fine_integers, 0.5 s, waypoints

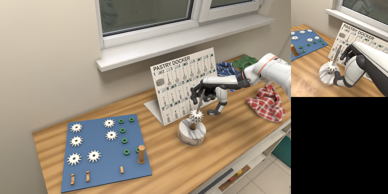R 638 -255 163, -8 28 -96, 95 32 2, 34, tips 22 28 161, 22 105 162, 9 62 105, -14 57 94, -31 56 85. Base. Camera 165 193 725, 71 -28 -65, -33 -94 4
63797,-25544,16326,-16812,-23562,-2736,3365,2158,2834,16124,2194,10480,16216,917,6178,10505,-1437,5723,9382,-3057,5572,8474,0,0,0

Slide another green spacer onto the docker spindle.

65132,-14938,23784,-14442,-25615,-1771,2306,2333,3655,15442,2386,9430,15604,918,6220,10479,-1448,5724,9350,-2986,5521,8405,-14,-22,0
